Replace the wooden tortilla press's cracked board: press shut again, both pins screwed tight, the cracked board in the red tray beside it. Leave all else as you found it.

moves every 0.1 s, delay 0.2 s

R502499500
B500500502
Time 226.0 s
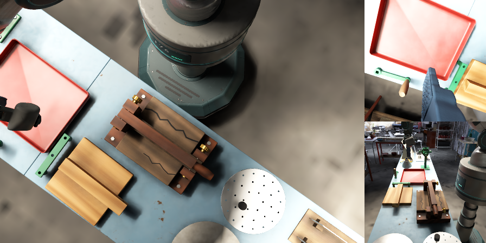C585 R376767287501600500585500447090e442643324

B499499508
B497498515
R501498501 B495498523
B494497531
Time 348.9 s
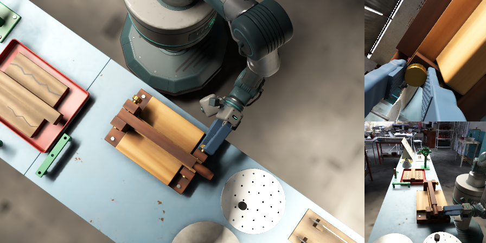C585 R512809255443500418472594519029e540715322

R502498500485500480500
R505498499472500461500
R506496499465500452500
R507495500464500450500
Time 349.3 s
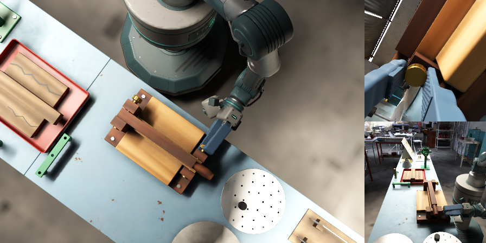C585 R513809254443500418491599506029e541715322

R506494500464499450500
R505492500463499449500
R504492501463499449500
R503491501466499453500
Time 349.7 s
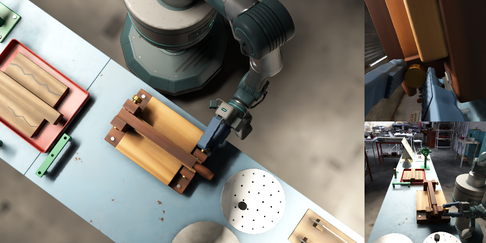C585 R515808253443500418557572460030e541714323

R501494502478500470500
R501496502491500488500
hold
hold
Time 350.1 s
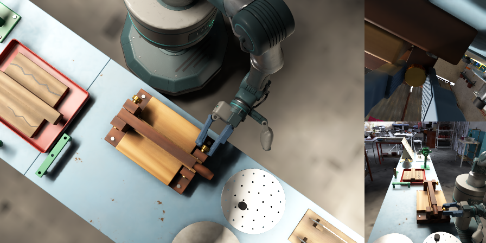C585 R516805253443500418581514443029e540713324

R501499501499500498517
hold
hold
hold
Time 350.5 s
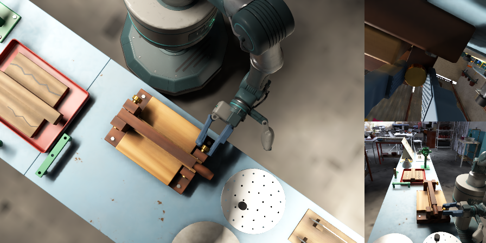C585 R516805253443500418581514444030e540713324

hold
hold
R504497505
R512494510
R520491519500500500503
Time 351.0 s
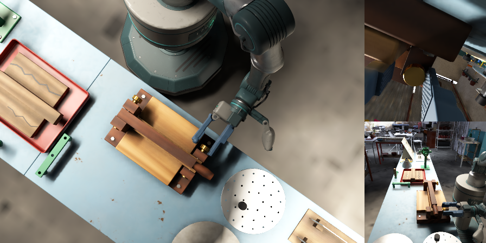C585 R516805253443500418581512443046e541712325

R524489529
R525487536499500500520
R525487537
R521489532500500500517
